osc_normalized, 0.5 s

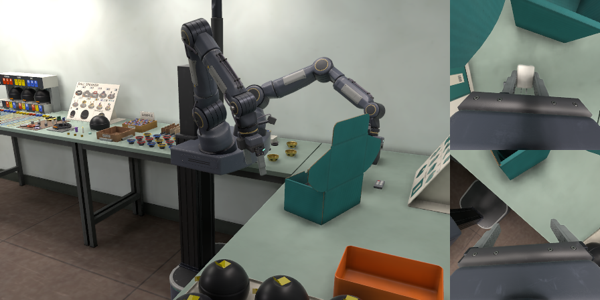R 352 -350 1001, 13 16 -98, 79 -61 0, 108. L 607 150 903, -3 -24 -97, -100 5 2, 32. Base. Camera 958 -1512 1475, -51 81 -30, 85 53 -1

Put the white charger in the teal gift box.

[0.000, 0.002, 0.001, 0.000, 0.000, 0.000, -0.97, -0.352, -0.430, 0.350, 0.113, 0.077, -0.187, 0.45, 0.000, 0.000, 0.000]
